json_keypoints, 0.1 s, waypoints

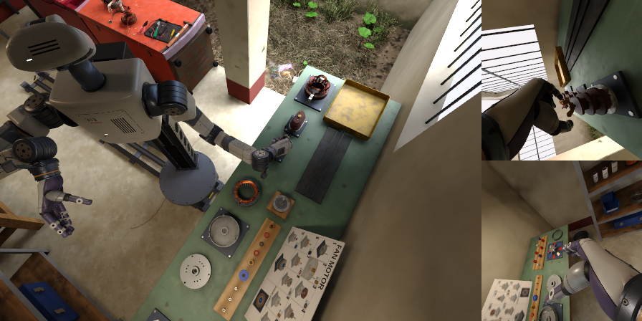R 454 -53 446, 53 73 -43, 66 -67 -33, 96, tips 15 -12 123, 21 106 124, 4 106 125, -13 107 122, -28 104 102. L 105 644 128, -84 11 -54, -12 -99 -1, 33, tips 15 -14 125, 15 -80 125, 6 -44 74, -10 -40 66, -22 -39 59. Base. Camera 590 453 1082, -39 -1 -92, 8 100 -5
{"right": {"points": [390.8, -140.1, 498.0, 415.8, -13.4, 464.8, 492.7, -91.6, 427.0], "thumb": [14.9, -12.0, 123.1], "index": [21.1, 105.6, 124.2], "middle": [3.9, 106.3, 125.3], "ring": [-12.5, 106.7, 121.6], "little": [-28.1, 104.4, 102.2]}, "left": {"points": [205.0, 631.2, 193.0, 101.7, 617.8, 127.8, 107.9, 670.1, 128.5], "thumb": [14.9, -13.9, 124.7], "index": [15.0, -79.5, 125.5], "middle": [6.3, -43.7, 73.8], "ring": [-10.3, -40.1, 65.9], "little": [-21.7, -39.0, 59.2]}, "base": [0.0, 0.0, 0.000]}

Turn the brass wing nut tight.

{"right": {"points": [390.9, -139.8, 497.9, 415.9, -13.2, 464.7, 492.7, -91.4, 426.9]}, "left": {"points": [202.8, 633.6, 204.8, 102.9, 617.6, 134.9, 107.5, 671.0, 136.6], "thumb": [15.1, -13.3, 124.7], "index": [15.0, -79.3, 125.5], "middle": [6.3, -43.7, 73.7], "ring": [-10.3, -40.2, 65.5], "little": [-21.4, -39.1, 58.9]}, "base": [-0.1, -0.1, 0.000]}
